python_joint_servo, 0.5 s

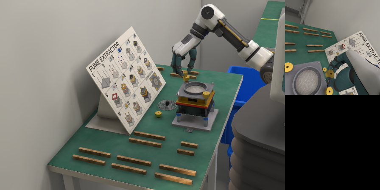R joints 26 21 101 54 -99 -43, 501 -241 201, 3 1 -100, 50 87 3, 16, tips 15 30 124, 24 62 125, 7 62 126, -11 43 56, -22 42 51. Torso joints 438. Base. Camera -214 909 893, 54 -67 -50, -80 -60 -6
arm.servo_j([0.446, 0.360, 1.771, 0.936, -1.734, -0.754])
arm.gripper.move(0.016)
arm.move_thumb(0.015, 0.030, 0.124)
arm.move_index(0.024, 0.062, 0.125)
arm.move_middle(0.007, 0.062, 0.126)
arm.move_ring(-0.011, 0.043, 0.056)
arm.move_little(-0.022, 0.042, 0.051)
torso.move(0.438)
base.move(0.000, 0.000, 0.000)

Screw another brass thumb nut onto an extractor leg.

arm.servo_j([0.124, 0.802, 1.953, 1.316, -1.413, -0.713])
arm.gripper.move(0.002)
arm.move_thumb(0.016, 0.048, 0.118)
arm.move_index(0.023, 0.054, 0.123)
arm.move_middle(0.006, 0.052, 0.122)
arm.move_little(-0.021, 0.041, 0.051)
